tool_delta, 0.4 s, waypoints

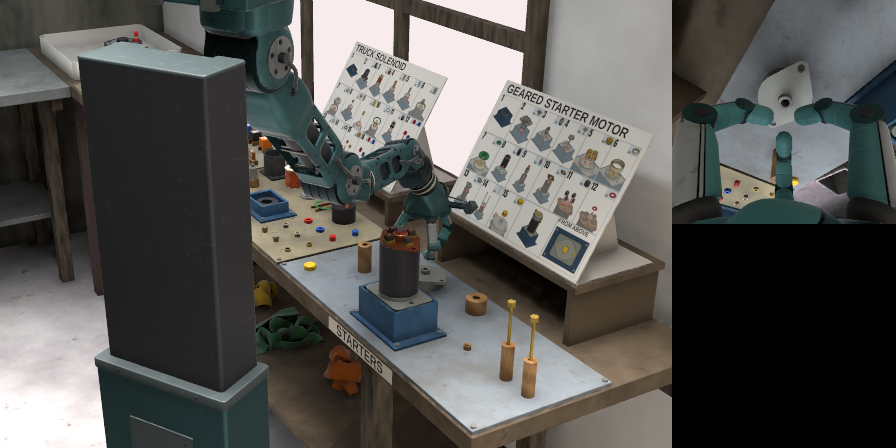R 182 884 1861, 0 100 0, -79 0 -61, 26, tips 0 -21 136, 18 11 136, -18 11 136. Base. Camera 951, 0 40 92, 100 0 0

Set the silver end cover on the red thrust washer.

R503500540501500501500t500500500i499500500m500500500 B500500500
